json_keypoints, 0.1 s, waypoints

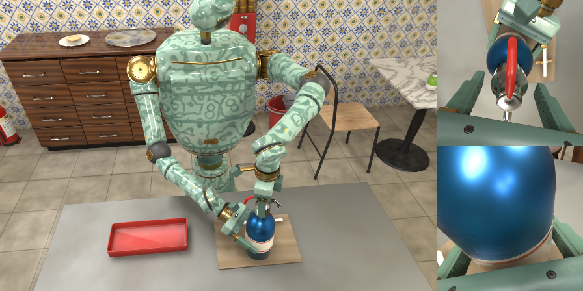R 565 130 76, 52 76 -39, 83 -56 0, 91. L 562 129 244, 1 1 -100, -93 36 0, 68. Base. Camera 1180 -53 991, -77 6 -64, 9 100 -1
{"right": {"points": [503.0, 38.2, 122.6, 519.4, 161.0, 76.2, 611.5, 98.2, 76.4]}, "left": {"points": [561.5, 127.3, 364.1, 521.3, 144.4, 244.0, 603.2, 112.9, 244.2]}, "base": [0.0, 0.0, 0.000]}

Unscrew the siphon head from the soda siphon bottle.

{"right": {"points": [502.1, 38.1, 123.0, 523.8, 158.1, 77.2, 606.7, 100.0, 76.3]}, "left": {"points": [561.5, 127.1, 409.6, 526.9, 153.6, 289.5, 598.7, 103.0, 289.7]}, "base": [-0.4, -0.3, -0.001]}
